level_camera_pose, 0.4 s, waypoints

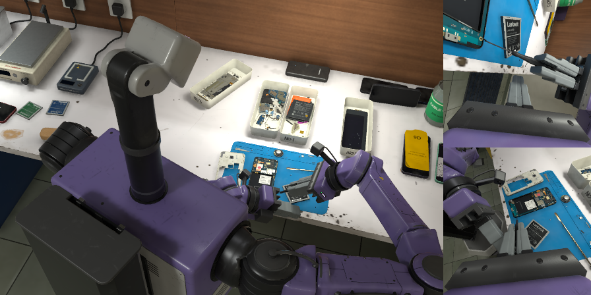R 187 1095 827, -65 71 28, 39 0 92, 7. L 184 1132 781, 88 47 7, 47 -88 -5, 0. Base. Camera 1165, 0 75 66, 100 0 0
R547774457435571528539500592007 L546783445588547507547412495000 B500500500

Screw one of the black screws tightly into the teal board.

R547774457435571528539500592000
